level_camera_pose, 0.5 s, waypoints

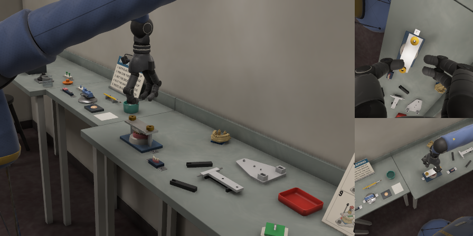R -111 439 1381, 1 100 0, 56 0 83, 41, tips 0 -33 158, 15 31 160, -15 31 160. Camera 1413, 1 34 94, 100 -4 0
R472610595501600500556500583041t500500500i500500500m500500500

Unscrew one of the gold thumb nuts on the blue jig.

R479610573501600500567500574042t500500501i500501500m500501500
